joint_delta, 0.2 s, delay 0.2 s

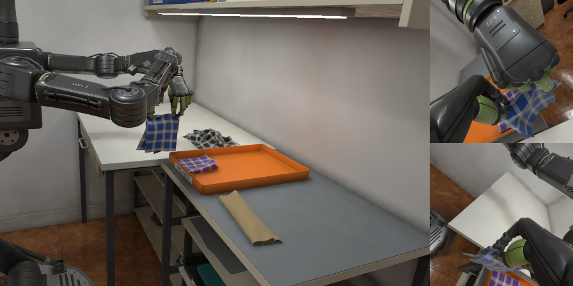R joints 81 40 -67 99 105 -76 -33, 452 -84 999, 0 1 -100, -1 100 1, 0, tips 14 34 125, 24 47 125, 8 50 125, -10 43 56, -22 42 51. L joints 86 5 -70 56 99 -75 -41, 551 -80 995, 0 -1 -100, -2 100 -1, 0, tips 17 -35 125, 25 -48 125, 3 -47 125, -10 -43 56, -22 -42 51. Torso joints 385. Base. Camera 75 -1328 1318, 44 85 -30, 90 -44 7

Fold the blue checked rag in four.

R501498499499499500502500t503527490i496491496m497491495r499500500l501499500 L499502501502501500499500t501478492i495511495m502508495r500500500l500500500 B501447502
